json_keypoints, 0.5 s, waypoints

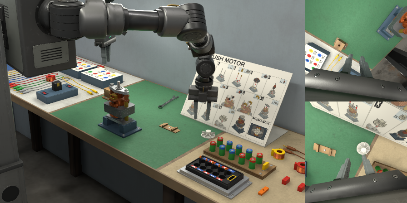R 601 -294 967, -1 0 -100, 68 -74 -1, 35. L 460 179 1102, 0 0 -100, -87 -50 0, 22. Base. Camera -483 -1360 1678, 57 72 -40, 79 -61 1
{"right": {"points": [602.3, -294.8, 1087.2, 582.6, -274.1, 967.4, 620.1, -314.9, 967.1]}, "left": {"points": [460.2, 179.0, 1222.5, 441.5, 168.5, 1102.5, 478.3, 189.4, 1102.4]}, "base": [0.0, 0.0, 0.000]}

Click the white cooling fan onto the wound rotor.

{"right": {"points": [624.6, -315.0, 1043.2, 600.0, -301.4, 923.3, 648.9, -327.6, 923.1]}, "left": {"points": [460.0, 179.4, 1222.7, 441.3, 168.9, 1102.8, 478.1, 189.8, 1102.7]}, "base": [-0.1, 0.0, 0.000]}
